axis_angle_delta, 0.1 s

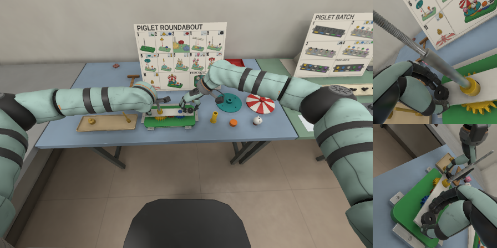R 548 -8 56, 0 0 -100, -4 100 0, 30, tips 12 18 104, 20 61 106, 6 61 105. L 538 180 55, 0 0 -100, -84 -54 0, 30, tips 13 -18 104, 20 -61 105, 6 -61 105. Base. Head 1 46. Camera 171 2 518, 54 1 -84, 2 -100 0

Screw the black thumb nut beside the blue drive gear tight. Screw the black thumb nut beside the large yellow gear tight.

right position: 0.1 -0.1 -0.2; gripper: 3.0; thumb: 0.0 0.0 0.0; index: 0.0 0.0 0.0; middle: 0.0 0.0 0.0
left position: 0.0 0.0 0.0; gripper: 3.0; thumb: 0.0 0.0 0.0; index: 0.0 0.0 0.0
base: 0.0 0.0 0.0
